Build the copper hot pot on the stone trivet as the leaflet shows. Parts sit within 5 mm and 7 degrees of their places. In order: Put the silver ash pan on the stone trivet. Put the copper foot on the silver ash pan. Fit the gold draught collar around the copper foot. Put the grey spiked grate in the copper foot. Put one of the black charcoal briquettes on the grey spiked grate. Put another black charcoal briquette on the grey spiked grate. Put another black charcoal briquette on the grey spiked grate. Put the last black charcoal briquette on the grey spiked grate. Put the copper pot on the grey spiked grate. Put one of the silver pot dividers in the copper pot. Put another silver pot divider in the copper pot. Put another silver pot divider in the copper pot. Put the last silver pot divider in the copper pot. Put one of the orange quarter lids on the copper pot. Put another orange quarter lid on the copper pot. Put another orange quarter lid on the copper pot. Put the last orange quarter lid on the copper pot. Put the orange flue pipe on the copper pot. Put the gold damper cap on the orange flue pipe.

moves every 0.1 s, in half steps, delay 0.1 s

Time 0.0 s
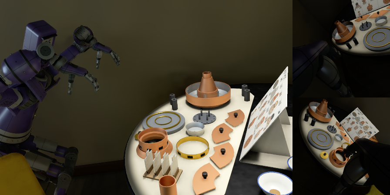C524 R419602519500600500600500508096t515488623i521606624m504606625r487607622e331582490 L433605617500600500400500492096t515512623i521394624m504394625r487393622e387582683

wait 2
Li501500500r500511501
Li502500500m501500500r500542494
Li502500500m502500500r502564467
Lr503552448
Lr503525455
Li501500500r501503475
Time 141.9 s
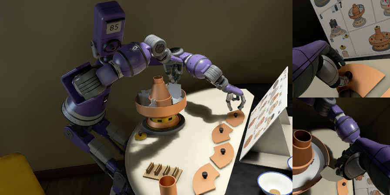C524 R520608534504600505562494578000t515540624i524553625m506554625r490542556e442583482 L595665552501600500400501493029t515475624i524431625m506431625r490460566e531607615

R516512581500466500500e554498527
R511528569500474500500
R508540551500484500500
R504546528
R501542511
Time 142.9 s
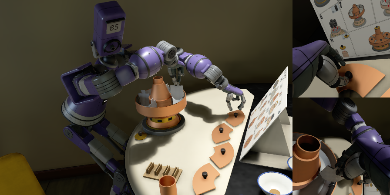C524 R523619550503600505545494589000t515540624i524553625m506554625r490542556e453587486 L595665552501600500400501493029t515475624i524431625m506431625r490460566e531607615

hold
Rt503511496i498494498m500494497r499501500
R502498499
hold
hold
hold
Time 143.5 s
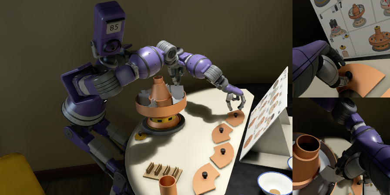C524 R524618550503600505545494589000t516540624i524553626m507554625r489543556e453587486 L595665552501600500400501493029t515475624i524431625m506431625r490460566e531607615

R497512502501500497500
R495524503503502496500
R497530499e491510492
R499534498e494510494
R500536500e497514495
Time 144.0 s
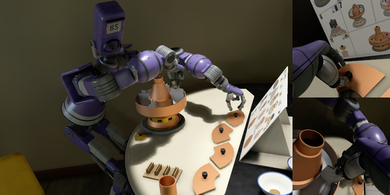C524 R523625550504600506545492589000t516540624i524553626m507554625r489543556e452589484 L595664552501600500400501493029t515475624i524431625m506431625r490460566e531606615

R500538500e500518496
R500530500e498512497
R500522500t501508497i499495498m499496498
R500512500t500503499i500498499m500499499
R500506500t500499500i500501500m500501500
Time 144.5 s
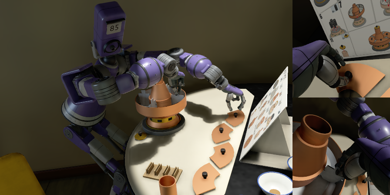C524 R523632550504600506545492589000t515539624i524553625m506554625r489543556e452592484 L595665552501600500400501493029t515475624i524431625m506431625r490460566e531607615

Rt500499500i500502500m500502500
Rt500498500i500502500m500502500
Rt500498500i500503500m500502500
Rt500495500i500507500m500505500r500499502
Rm500505500r500499505
R500498500r501497506
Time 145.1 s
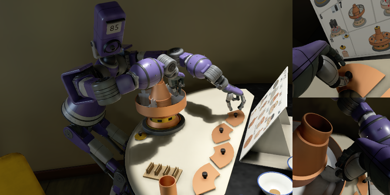C524 R523632550504600506545492589009t515535624i524559625m506559625r489542557e452592484 L595665552501600500400501493029t515475624i524431625m506431625r490460566e531607615

R500484500r501498506
R501468497t500499500r501499505
R502456487500502500500i499500500r500500504
R502454476500506500500t500497500i499502500m500503500
R503464461500516500500t500492500i500507500m500508500
